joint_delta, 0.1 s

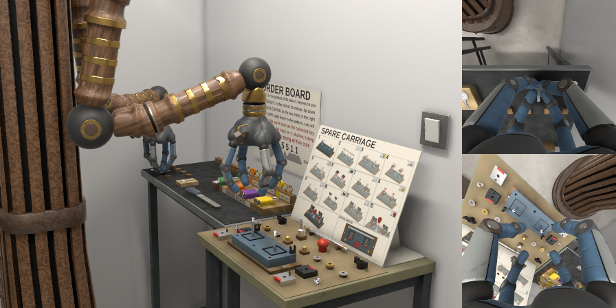R joints 13 -18 -1 130 0 -111 -97, 374 -303 185, 0 0 -100, 10 100 0, 78, tips 0 -49 179, 49 0 179, 0 48 179, -48 0 179. L joints 12 1 28 89 -1 -90 -86, 441 537 28, 0 0 -100, -70 71 0, 11, tips 0 13 179, 17 0 179, 0 -18 179, -18 0 178. Torso joints 679. Base. Camera -355 -1538 598, 46 86 -23, 88 -47 0

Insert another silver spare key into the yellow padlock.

R500500500500500500500501t500500500i500500500m500500500r500500500 L500500500499500501500489t500497498i494500497m500506497r506500497 B500500500
